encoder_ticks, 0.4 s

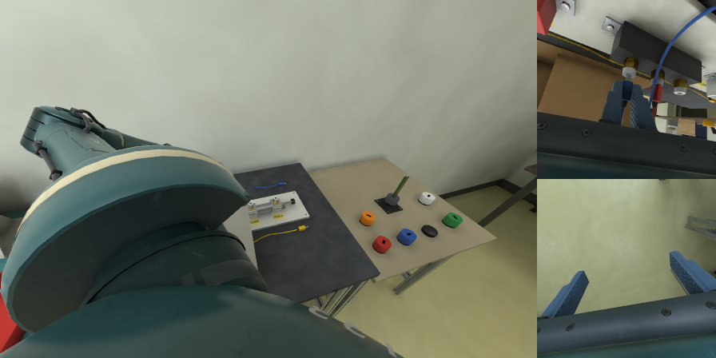R joints 108 -5 78 109 68 96 73, 275 -511 358, 0 0 -100, 0 100 0, 110. L joints 78 112 -124 73 -42 89 28, 78 561 102, -4 -72 -69, 100 -5 -1, 13. Torso joints 489. Base. Head 55 41. Camera 78 69 586, 44 62 -65, 82 -57 0
3282,1990,2939,3287,2823,3141,2880,110,2939,3326,638,2875,1569,3062,2370,13,489,0,0,2048,2674,2510

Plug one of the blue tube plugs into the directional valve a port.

3282,1988,2938,3288,2823,3142,2880,110,2939,3324,633,2876,1566,3050,2370,0,489,0,0,2048,2673,2510
